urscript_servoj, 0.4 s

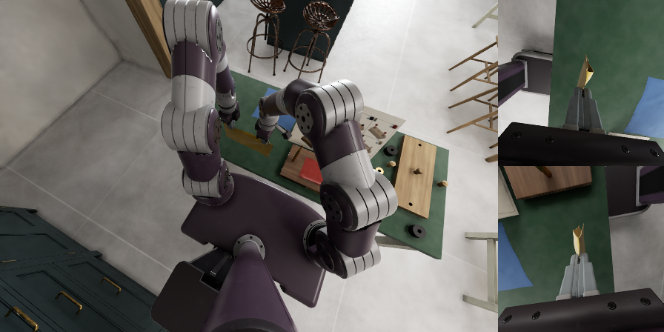R joints -47 37 19 86 -1 38 -42, 361 130 198, 0 -1 -100, -100 0 0, 2. L joints 22 19 27 112 0 22 -112, 361 305 200, 0 0 -100, 100 0 0, 2. Torso joints 806. Base. Camera -7 22 855, 32 17 -93, 45 -89 0
servoj([-0.8230, 0.6457, 0.3344, 1.5028, -0.0102, 0.6633, -0.7411]) # right
rq_move(250) # right
servoj([0.3753, 0.3335, 0.4797, 1.9537, 0.0055, 0.3764, -1.9514]) # left
rq_move(250) # left
set_torso([0.806])
set_base([0.000, 0.000, 0.0000])

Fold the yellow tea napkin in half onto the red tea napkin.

servoj([-0.8262, 0.6511, 0.3319, 1.4961, -0.0128, 0.6687, -0.7362]) # right
rq_move(255) # right
servoj([0.3813, 0.3366, 0.4794, 1.9506, 0.0110, 0.3774, -1.9620]) # left
rq_move(255) # left
set_base([-0.001, -0.037, -0.0011])
